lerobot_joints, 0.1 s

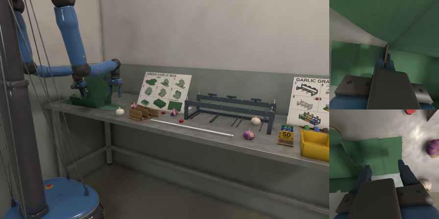R joints -3 6 92 5 -97 -1, 478 -175 94, 1 8 -100, 8 -99 -8, 71. L joints -10 -1 90 -5 -68 14, 498 162 46, 35 2 -94, 5 -100 0, 6. Torso joints 821. Base. Camera -747 -1230 435, 85 45 -27, 47 -88 1
{"right_j1.pos": -3.3, "right_j2.pos": 6.2, "right_j3.pos": 91.9, "right_j4.pos": 4.6, "right_j5.pos": -97.2, "right_j6.pos": -0.8, "right_grip.pos": 76, "left_j1.pos": -9.7, "left_j2.pos": -1.4, "left_j3.pos": 89.7, "left_j4.pos": -4.9, "left_j5.pos": -68.2, "left_j6.pos": 13.5, "left_grip.pos": 7, "t1.pos": 821.2, "forward.pos": 0.0, "left.pos": 0.0, "turn_left.pos": 0.0}

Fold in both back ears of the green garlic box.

{"right_j1.pos": -0.6, "right_j2.pos": 9.7, "right_j3.pos": 80.1, "right_j4.pos": 4.1, "right_j5.pos": -89.8, "right_j6.pos": -6.6, "right_grip.pos": 80, "left_j1.pos": -10.4, "left_j2.pos": -4.4, "left_j3.pos": 90.9, "left_j4.pos": -6.4, "left_j5.pos": -61.7, "left_j6.pos": 14.5, "left_grip.pos": 0, "t1.pos": 821.2, "forward.pos": 0.0, "left.pos": 0.0, "turn_left.pos": 0.0}
